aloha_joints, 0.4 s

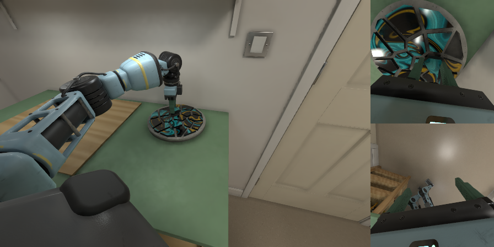R joints 72 115 -31 129 -67 87 -126, 307 -459 142, 0 0 -100, -50 -87 0, 110. L joints 120 52 -79 62 -96 97 135, 613 475 62, 0 0 -100, 81 58 0, 42. Torso joints 328. Base. Head 40 38. Camera 205 56 422, 60 51 -61, 64 -77 0
[2.088, 0.903, -1.380, 1.076, -1.671, 1.689, 2.359, 0.38, 1.260, 2.009, -0.534, 2.258, -1.177, 1.519, -2.203, 1.00, 0.328, 0.000, 0.000, 0.000, 0.700, 0.662]

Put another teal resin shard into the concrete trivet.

[2.062, 0.906, -1.381, 1.082, -1.674, 1.663, 2.361, 0.29, 1.260, 2.009, -0.534, 2.258, -1.177, 1.519, -2.203, 1.00, 0.328, 0.000, 0.000, 0.000, 0.699, 0.662]
